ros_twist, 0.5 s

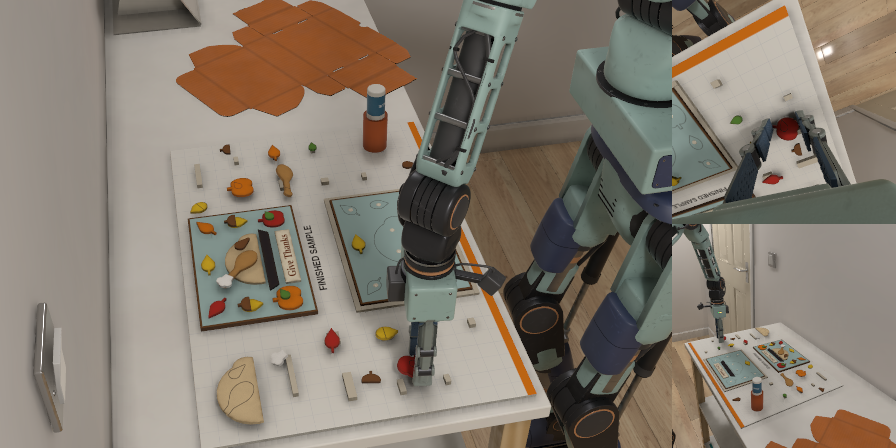R 439 265 38, 0 0 -100, 15 99 0, 43. Base. Camera 711 1060 1018, -14 -74 -66, -98 20 -1

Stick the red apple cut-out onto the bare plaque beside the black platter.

twist: {linear: {x: -0.017, y: -0.078, z: 0.053}, angular: {x: 0.00, y: 0.01, z: -0.94}}
gripper: {position: 0.037}
cmd_vel: {linear: {x: 0.000, y: 0.000}, angular: {z: 0.000}}
